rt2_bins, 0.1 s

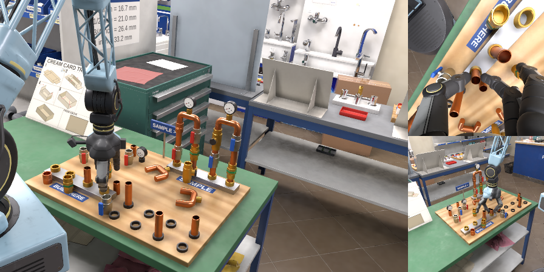R 477 316 80, 0 2 -100, 59 81 1, 20, tips 0 -23 175, 30 94 176, 0 20 178, -30 95 176. Base. Camera -1 -558 718, 65 63 -42, 72 -69 9

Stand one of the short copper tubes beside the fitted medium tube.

0 128 128 128 128 128 128 200 128 126 129 128 137 122 128 131 128 128 138 122 128 128 128
